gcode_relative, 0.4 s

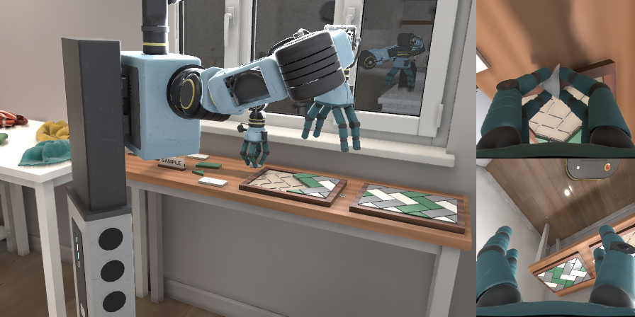R 353 -312 275, 0 0 -100, 0 100 0, 112, tips 19 -66 131, 19 66 131, -19 66 131, -19 -66 131. L 499 202 56, -3 -2 -100, 98 20 -4, 8, tips 19 11 131, 19 -13 130, -19 -13 131, -19 12 131. Base. Camera -346 -1018 506, 51 81 -28, 85 -53 3

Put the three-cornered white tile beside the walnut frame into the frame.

T2 G91 G1 X-6.5 Y-36.1 Z0.6 A-2.1 B-0.4 C-31.7 S0.0
